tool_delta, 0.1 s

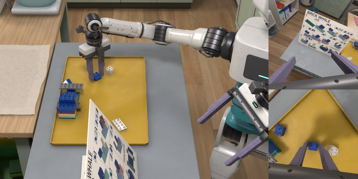R -156 1161 1553, 0 100 0, 75 0 66, 44. L 228 862 859, -64 76 -7, -45 -30 84, 128. Base. Camera 1185, 0 62 78, 100 -1 0

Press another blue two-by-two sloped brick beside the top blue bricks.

R500500501500500500461 L500500500 B500500500
